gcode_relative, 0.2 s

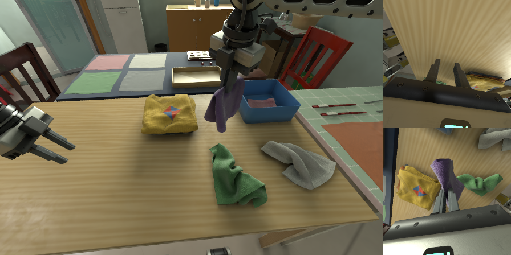R 481 -140 1012, 16 0 -99, -78 -61 -12, 8. L 393 306 891, -1 -42 -91, 100 -2 0, 34. Base. Head -6 46. Camera 120 -8 1234, 69 -7 -72, -10 -99 0

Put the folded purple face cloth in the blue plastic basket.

T1 G91 G1 X19.4 Y-29.0 Z2.7 A0.9 B-1.7 C-4.7 S5.1
